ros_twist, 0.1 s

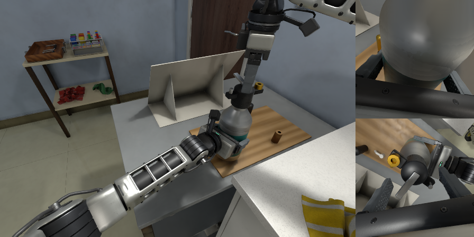R 467 -304 1101, 0 0 -100, -82 58 0, 85. L 470 -307 898, 42 -84 -34, -89 -45 0, 93. Base. Head -15 40. Camera 122 -22 1309, 74 -20 -64, -26 -97 0

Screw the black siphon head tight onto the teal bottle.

right_twist: {linear: {x: -0.003, y: 0.000, z: 0.027}, angular: {x: 0.00, y: 0.00, z: 1.94}}
right_gripper: {position: 0.085}
left_twist: {linear: {x: 0.000, y: 0.000, z: 0.000}, angular: {x: 0.00, y: 0.00, z: 0.00}}
left_gripper: {position: 0.083}
cmd_vel: {linear: {x: 0.000, y: 0.000}, angular: {z: 0.00}}
head: {pan: 0.00, tilt: 0.00}
